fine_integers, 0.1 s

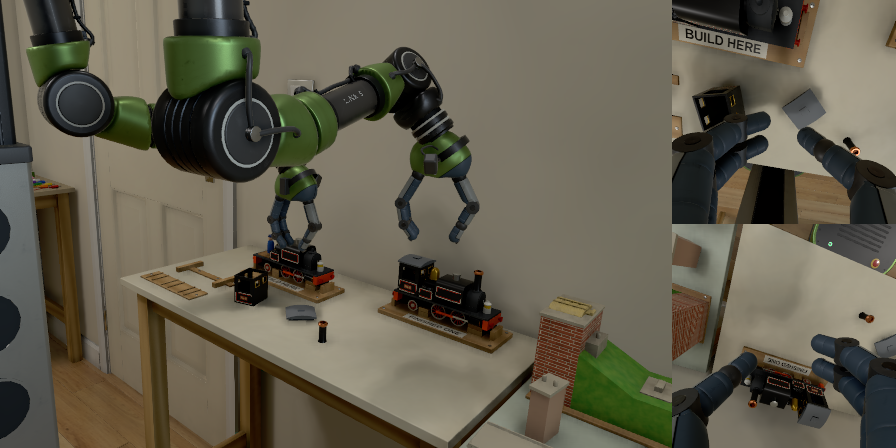R 455 -278 235, 0 0 -100, -42 91 0, 46, tips 0 -32 145, 12 31 147, -12 31 147. L 472 41 143, 0 1 -100, 10 -99 -1, 24, tips 0 20 146, 12 -20 147, -12 -21 147. Base. Camera -269 -682 452, 74 62 -25, 65 -76 4
45477,-27759,23506,-6773,30675,-35,4637,0,-3205,14546,1152,3147,14680,-1152,3136,14668,47209,4105,14331,-31272,-1638,-28,2351,0,2029,14553,1152,-1999,14653,-1152,-2066,14672,0,0,0

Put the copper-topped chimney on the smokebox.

45465,-27751,23472,-6775,30681,-32,4613,0,-3144,14540,1152,3168,14672,-1151,3157,14661,44814,-869,13175,-31139,4100,89,2424,0,2068,14572,1151,-1993,14663,-1151,-2041,14683,3,14,1
